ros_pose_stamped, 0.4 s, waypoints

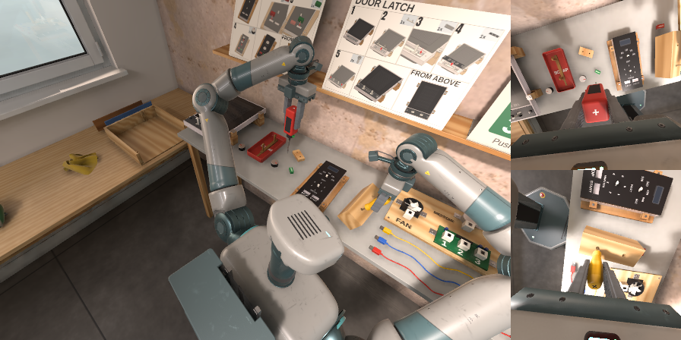R 487 -24 997, 5 3 -100, 97 22 5, 31. L 446 369 1131, 0 0 -100, 7 -100 0, 42. Base. Camera -130 -126 1654, 43 54 -72, 78 -63 0
right_pose: {position: {x: 0.4869, y: -0.0238, z: 0.9966}, orientation: {x: 0.623, y: 0.782, z: 0.028, w: 0.009}}
right_gripper: {position: 0.0307}
left_pose: {position: {x: 0.4457, y: 0.3689, z: 1.1313}, orientation: {x: 0.999, y: 0.036, z: 0.001, w: 0.000}}
left_gripper: {position: 0.0417}
base: {forward: 0.0000, left: 0.0000, turn_left: 0.000}

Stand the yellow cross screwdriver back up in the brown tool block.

right_pose: {position: {x: 0.4822, y: 0.0155, z: 0.9985}, orientation: {x: 0.614, y: 0.779, z: -0.071, w: 0.101}}
right_gripper: {position: 0.0210}
left_pose: {position: {x: 0.4451, y: 0.3686, z: 1.1327}, orientation: {x: 0.999, y: 0.036, z: 0.001, w: 0.000}}
left_gripper: {position: 0.0318}
